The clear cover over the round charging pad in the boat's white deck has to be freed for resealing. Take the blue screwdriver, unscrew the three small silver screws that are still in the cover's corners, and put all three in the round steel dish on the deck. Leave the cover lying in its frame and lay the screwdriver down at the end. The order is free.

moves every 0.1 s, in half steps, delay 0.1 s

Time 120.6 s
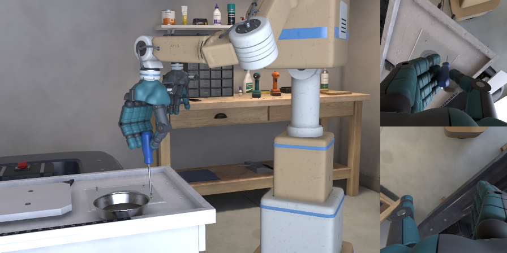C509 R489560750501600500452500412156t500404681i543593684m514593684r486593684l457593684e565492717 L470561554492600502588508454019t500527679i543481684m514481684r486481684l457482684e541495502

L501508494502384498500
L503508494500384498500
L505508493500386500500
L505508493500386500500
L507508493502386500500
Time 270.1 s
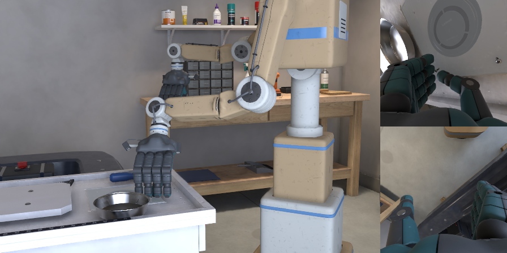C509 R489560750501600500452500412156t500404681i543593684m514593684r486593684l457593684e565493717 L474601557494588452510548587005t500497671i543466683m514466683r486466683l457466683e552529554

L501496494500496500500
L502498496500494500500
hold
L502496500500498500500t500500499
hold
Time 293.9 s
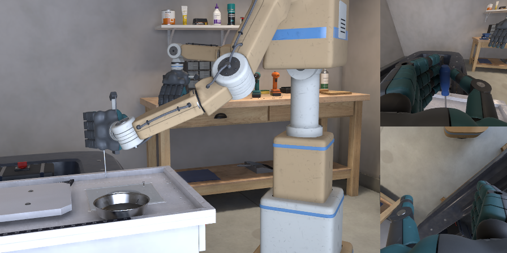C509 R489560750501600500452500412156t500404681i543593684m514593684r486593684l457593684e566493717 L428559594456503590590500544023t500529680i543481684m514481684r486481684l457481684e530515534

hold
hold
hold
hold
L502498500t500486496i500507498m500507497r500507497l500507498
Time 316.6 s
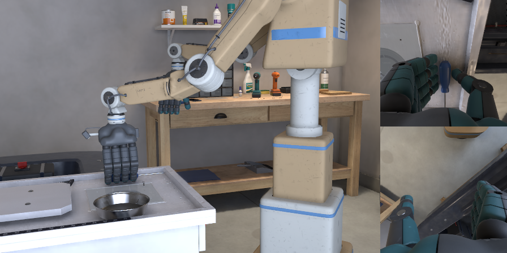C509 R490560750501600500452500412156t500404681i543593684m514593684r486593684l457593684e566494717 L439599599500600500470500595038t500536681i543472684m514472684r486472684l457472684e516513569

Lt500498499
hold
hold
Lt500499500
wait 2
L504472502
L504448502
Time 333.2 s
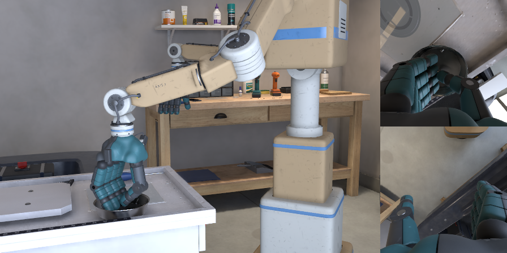C509 R490560750501600500452500412156t500404681i543593684m514593684r486593684l457593684e566493717 L458594517500600500591500458000t500497672i543475684m514475684r486475684l457475684e537501510

hold
hold
hold
L504494502
hold
hold
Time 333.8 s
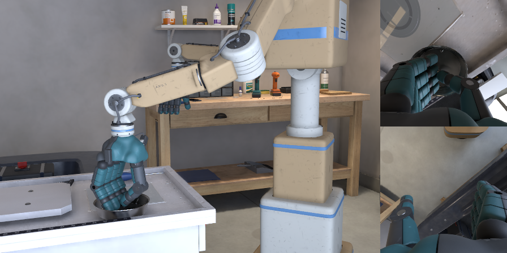C509 R490560750501600500452500412156t500404681i543593684m514593684r486593684l457593684e566493717 L458594518500600500591500458000t500497672i543475684m514475684r486475684l457475684e537501510

hold
Lt500500499i500498500m500498500r500498500l500498500
hold
Lt500501499
Li500498499m500498499r500498499l500498499
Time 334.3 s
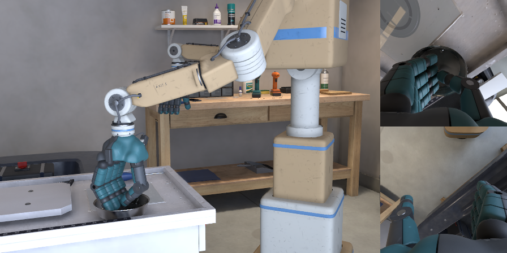C509 R490560750501600500452500412156t500404681i543593684m514593684r486593684l457593684e566493717 L458594517500600500591500458000t500497671i543473684m514473684r486473684l457473684e537501510

hold
Lt500499499
hold
hold
hold
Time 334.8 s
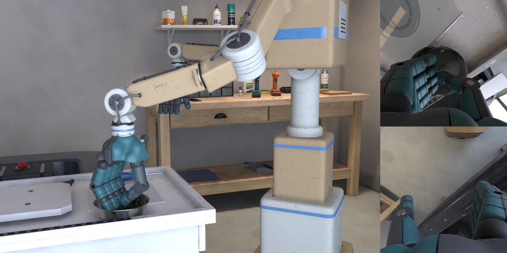C509 R490560750501600500452500412156t500404681i543593684m514593684r486593684l457593684e566493717 L458594517500600500591500458000t500498671i543472683m514472683r486472683l457472683e537501510

Lt500531510i500502500m500503500r500502500l500502500
Lt500545510i500497500m500498500r500497500l500497500
Lt500546509i500491500m500491500r500491500l500491500
Li500485500m500485500r500485500l500485500
Lt500523500i500484500m500484500r500484500l500484500
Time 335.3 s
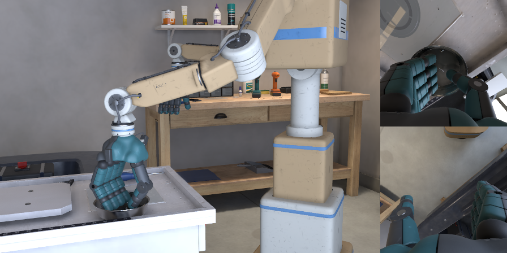C509 R490560750501600500452500412156t500404681i543593684m514593684r486593684l457593684e566493717 L458594517500600500591500458039t500532680i543468683m514468683r486468683l457468683e537501510

Lt500514500
Lt500512499
Lt500512500l500496500
Lt500512500l500496500
L506498495t500513500
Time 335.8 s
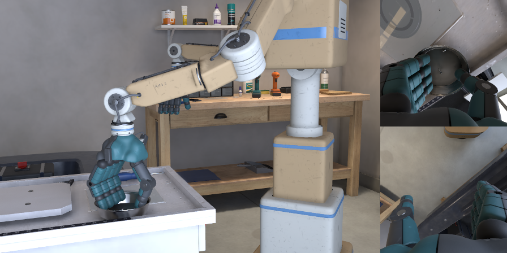C509 R490560750501600500452500412156t500404681i543593684m514593684r486593684l457593684e566493717 L457594518500600500591500458061t500543680i543456683m514456683r486456683l457457683e537501510

Lt500514500l500495500
Lt500515500
Lt500516501l500493501
Li500496501
Lt500517501l500492501
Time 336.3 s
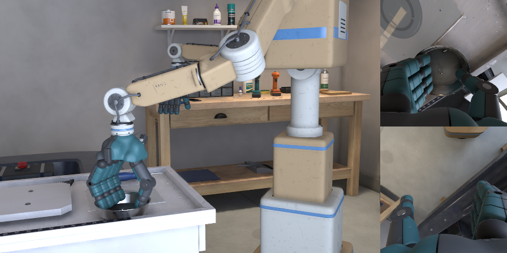C509 R490560750501600500452500412156t500404681i543593684m514593684r486593684l457593684e566493717 L457594518499600500591500458062t500545680i543457683m514457683r486457683l457457683e536501510

Lt500518500i500495501l500491501
Lt500518500i500494501l500490501
Lt500519500i500493501l500489501
Lt500520500i500492501
Li500491501l500488501
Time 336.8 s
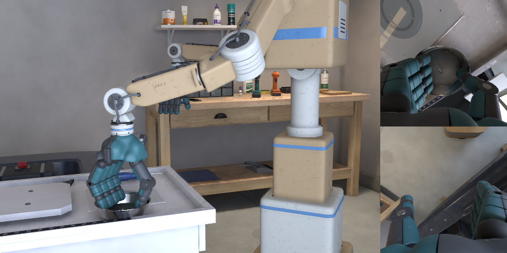C509 R490560750501600500452500412156t500404681i543593684m514593684r486593684l457593684e566493717 L457594518500600500591500458062t500546680i543457683m514457683r486457683l457457683e536501510

Lt500521499l500487501
Lt500522499i500490501l500486501
Lt500523499i500489501l500485501
Li500488501
Lt500524499l500484501
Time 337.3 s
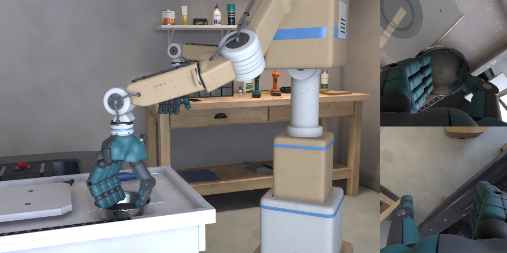C509 R490560750501600500452500412156t500404681i543593684m514593684r486593684l457593684e566493717 L457594518500600500591500458063t500546680i543457683m514457683r486457683l457457683e536501510

Lt500525499i500487501l500483501
Lt500526499i500486501l500482501
Li500485501
Lt500527499l500481501
Lt500528499i500484501l500480501
Li500483501l500479501
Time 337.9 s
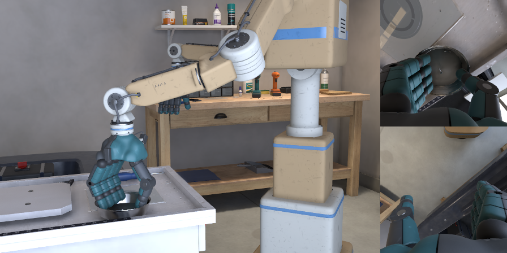C509 R490560750501600500452500412156t500404681i543593684m514593684r486593684l457593684e566493717 L457594518500600500591500458063t500546680i543457683m514457683r486457683l457457683e536501510

Lt500529498
Li500482501l500478501
Lt500530498i500481501l500477501
Lt500531498i500480501
Ll500476501
Lt500532498i500479501l500475501
Lt500533498i500478501l500474501
hold
Lt500534498i500477501l500473501
Lt500535498i500476501
Lt500535497l500472500
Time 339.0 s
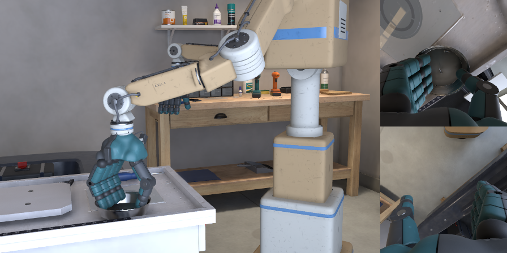C509 R490560750501600500452500412156t500404681i543593684m514593684r486593684l457593684e566493717 L457594518500600500591500458064t500547680i543457683m514457683r486457683l457457683e536501510

Lt500536497i500475501l500471500
Li500474501l500470500
Lt500537497i500473501l500469500
Li500473500
Lt500538496i500472500l500468499
Li500471500l500467499
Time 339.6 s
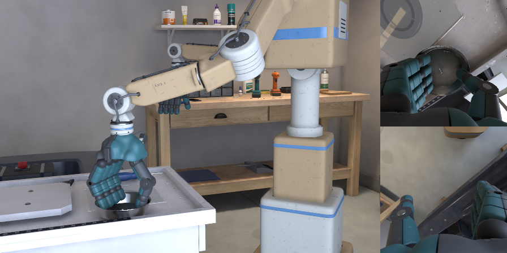C509 R490560750501600500452500412156t500404681i543593684m514593684r486593684l457593684e566493717 L457594518500600500591500458064t500547680i543457683m514457683r486457683l457457683e536501510

hold
Li500470500l500466499
Li500469500l500465499
Lt500539496
L507488493i500468499l500464498
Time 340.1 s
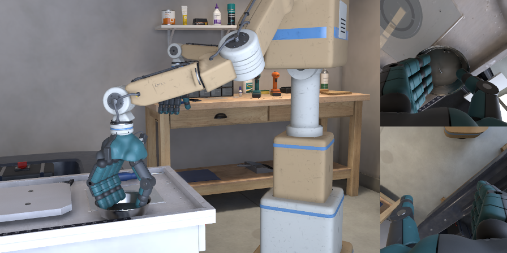C509 R490560750501600500452500412156t500404681i543593684m514593684r486593684l457593684e566493717 L457593518500600500591500458064t500547680i543457683m514457683r486457683l457457683e536501511

L509464493i500467499l500463498
L512436495i500468499l500464498
L518416496t500519499i500484500m500502500r500502500l500481500
L524406504t500481500i500507500m500512499r500512499l500506500
L531402511t500460499i500516499m500518499r500518499l500516499
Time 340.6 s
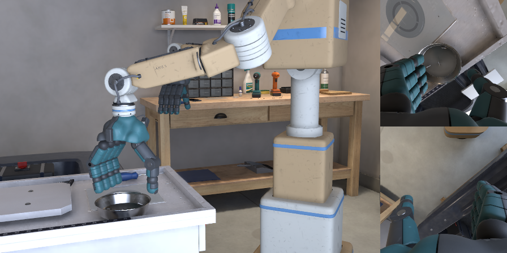C509 R490560750501600500452500412156t500404681i543593684m514593684r486593684l457593684e566493717 L460577518500600499591500458104t500573679i543443684m514443684r486443684l457443684e539489499

L535412513502498500500t500494501i500502499m500502499r500502499l500502499
L533430511t500501500i500501500m500502500r500502500l500501500
L525452508t500504500i500501500m500501500r500501500l500501500
L512476503t500495500
Lt500495500
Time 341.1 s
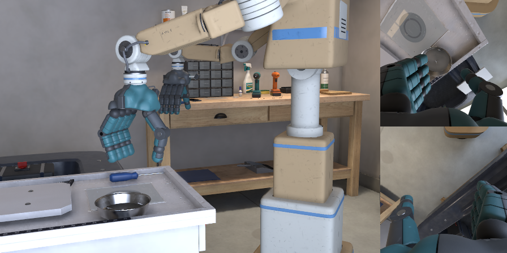C509 R490560750501600500452500412156t500404681i543593684m514593684r486593684l457593684e566493717 L467562521499600500591500459080t500558680i543452684m514452684r486452684l457452684e541472490

L504496500t500495500
Lt500495500
Lt500495500
Lt500494500i500503500m500503500r500503500l500503500
L506494499t500486498i500507499m500507499r500507499l500507499
Lt500498500i500501500m500501500r500501500l500501500
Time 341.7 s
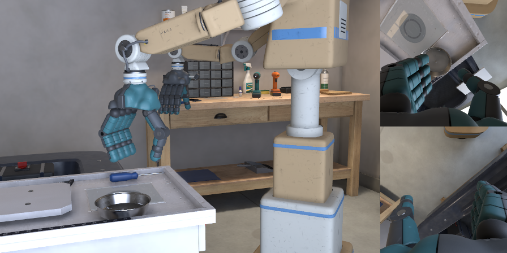C509 R490560750501600500452500412156t500404681i543593684m514593684r486593684l457593684e566493717 L467562521500600500591500459068t500549680i543456683m514456683r486456683l457456683e541472490

Li500498500m500498500r500498500l500498500
hold
hold
hold
hold
